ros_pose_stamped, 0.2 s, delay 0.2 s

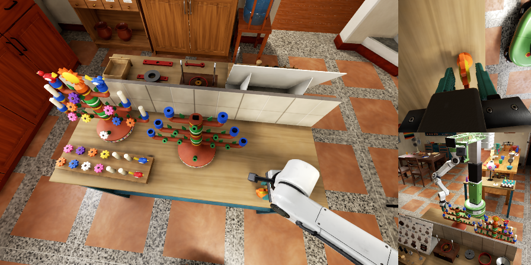R 671 12 67, 0 -1 -100, -95 -30 0, 40. Base. Head 20 63. Camera 501 217 720, 43 16 -89, 35 -94 0
pose: {position: {x: 0.6714, y: 0.0119, z: 0.0672}, orientation: {x: 0.806, y: -0.592, z: 0.001, w: 0.002}}
gripper: {position: 0.0405}
base: {forward: 0.0000, left: 0.0000, turn_left: 0.000}
head: {pan: 0.352, tilt: 1.100}

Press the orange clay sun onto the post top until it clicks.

pose: {position: {x: 0.6710, y: 0.0120, z: 0.0438}, orientation: {x: 0.805, y: -0.593, z: 0.002, w: 0.002}}
